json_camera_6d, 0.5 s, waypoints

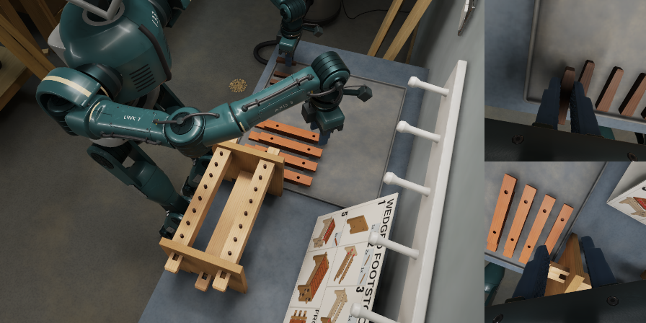R 184 -69 936, 7 50 86, 30 81 -50, 38. L 163 -347 1345, 6 52 85, -37 81 -47, 13. Base. Camera 1863, -7 -51 -86
{"right": {"position": [0.184, -0.069, 0.936], "rotation": [0.951, -0.294, 0.098, 0.302, 0.812, -0.500], "gripper": 0.038}, "left": {"position": [0.163, -0.347, 1.345], "rotation": [0.929, 0.287, -0.236, -0.367, 0.805, -0.466], "gripper": 0.013}, "base": [0.000, 0.000, 0.000]}

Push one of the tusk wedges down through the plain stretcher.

{"right": {"position": [0.117, -0.054, 0.893], "rotation": [0.704, -0.706, 0.075, 0.648, 0.594, -0.476], "gripper": 0.038}, "left": {"position": [0.121, -0.277, 1.235], "rotation": [0.971, 0.232, -0.051, -0.222, 0.816, -0.534], "gripper": 0.000}, "base": [0.000, 0.000, 0.000]}
